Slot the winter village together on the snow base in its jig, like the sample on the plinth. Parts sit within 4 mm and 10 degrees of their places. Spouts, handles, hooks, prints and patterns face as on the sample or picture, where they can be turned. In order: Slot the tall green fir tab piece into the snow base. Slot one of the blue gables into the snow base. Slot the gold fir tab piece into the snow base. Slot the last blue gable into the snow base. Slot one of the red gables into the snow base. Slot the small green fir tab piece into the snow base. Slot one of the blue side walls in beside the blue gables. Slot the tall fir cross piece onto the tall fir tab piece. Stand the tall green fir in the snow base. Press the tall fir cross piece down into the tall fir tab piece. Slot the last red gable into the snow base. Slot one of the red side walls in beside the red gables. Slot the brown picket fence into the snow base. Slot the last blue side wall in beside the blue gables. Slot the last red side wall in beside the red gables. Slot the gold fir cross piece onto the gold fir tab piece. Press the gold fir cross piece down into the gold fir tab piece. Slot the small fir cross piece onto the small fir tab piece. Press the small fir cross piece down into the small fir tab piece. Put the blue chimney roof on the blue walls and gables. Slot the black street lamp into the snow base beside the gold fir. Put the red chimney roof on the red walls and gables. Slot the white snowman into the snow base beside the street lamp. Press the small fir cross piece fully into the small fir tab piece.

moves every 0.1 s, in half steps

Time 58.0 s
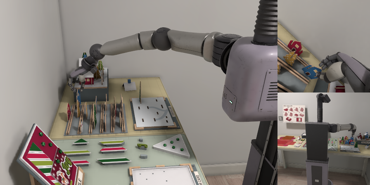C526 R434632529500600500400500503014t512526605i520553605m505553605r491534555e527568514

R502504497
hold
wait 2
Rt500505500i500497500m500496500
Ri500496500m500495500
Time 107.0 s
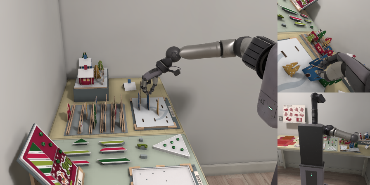C526 R514632527492600499402492481004t513530604i521547605m508546605r492536547e612578524

R495448496m499507500r500499504
R490432497t500498500i499504500r500499504
R458440497501500498500m498501500r500499505
R421458497501502496500r500499504
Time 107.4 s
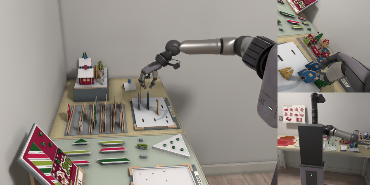C526 R512624527492600499402492481014t513526604i520553605m507553605r492534552e611577525

R386482496502504494500t499500500r500499504
R365500495500506493500m499500500r500500502
R358510495502506494500
R359514496501508496500
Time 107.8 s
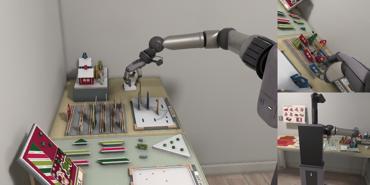C526 R493622527496600499401496484014t512526604i520553605m505553605r492534555e591569526

R368514498501508496500
R378514498501506496500
R394514497502506497500
R412518495
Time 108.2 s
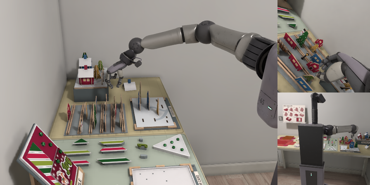C526 R474625527500600499401499487014t512526604i520553605m505553605r492534555e568562519

R438522494
R462526494
R482520497
hold
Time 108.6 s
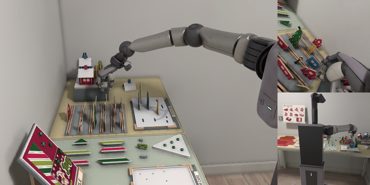C526 R466629526500600500401500488014t512526604i520553605m505553605r492534555e558564512

R498504499500500500500
R501500498
hold
hold
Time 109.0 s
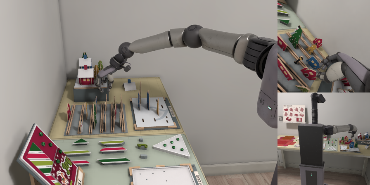C526 R465629526500600500401500488014t512526604i520553605m505553605r492534555e557565512

hold
hold
hold
R504496498
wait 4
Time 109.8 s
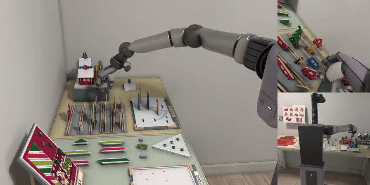C526 R466629526500600500401500488014t512526604i520553605m505553605r492534555e557564512

Re502508504
hold
hold
R501496498
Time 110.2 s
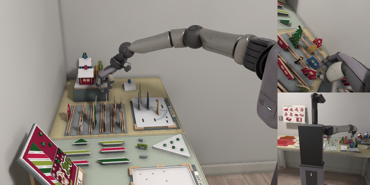C526 R466629526500600500401500488014t512526604i520553605m505553605r492534555e558565512

hold
hold
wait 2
Re515564506
hold
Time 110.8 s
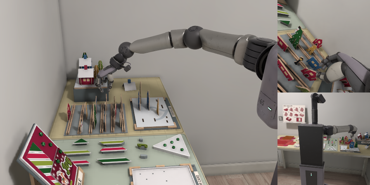C526 R465629525500600499401500487014t512526604i520553605m505553605r492534555e558566512

Re520568507
hold
hold
hold
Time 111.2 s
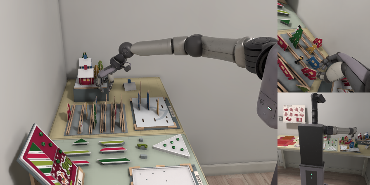C526 R466629526500600500401500488014t512526604i520553605m505553605r492534555e560574513

hold
hold
hold
R501504498
R502512497
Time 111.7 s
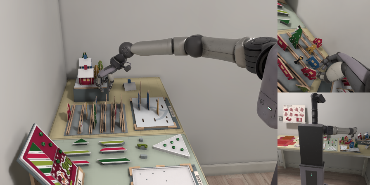C526 R466630526500600500401500488014t512526604i520553605m505553605r492534555e560574513

R502528497
R504540498
R503538500
R501528498
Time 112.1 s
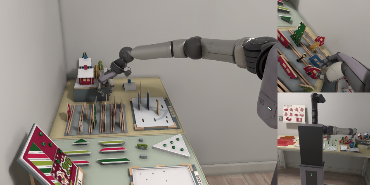C526 R466635526500600500401500488014t512526604i520553605m505553605r492534555e559576513

hold
hold
hold
hold
Rt500503500i500496500m500496500
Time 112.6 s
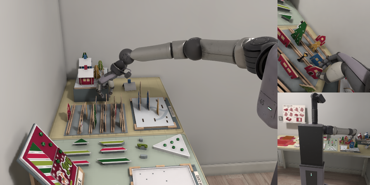C526 R466637526500600500401500488014t512527604i520553605m505553605r492534555e559577512

R501498498t500504500i500495500
Ri500495500m500495500
Rt500504500i500495500m500495500
Rt500504500i500495500m500495500
